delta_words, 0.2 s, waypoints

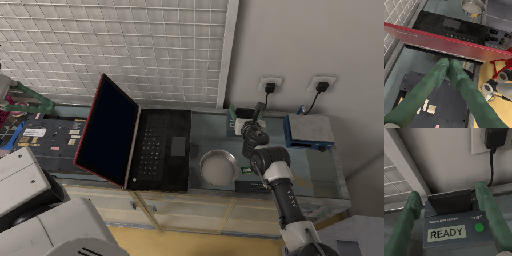R 199 781 574, 5 47 88, 100 3 -8, 90. L -457 607 466, 79 62 5, 5 1 -100, 0. Camera 1850, -1 85 53, 100 1 0

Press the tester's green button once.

R left 7 down 10 near 26 tipaway 1 tipleft 4 L near 1 tipaway 0
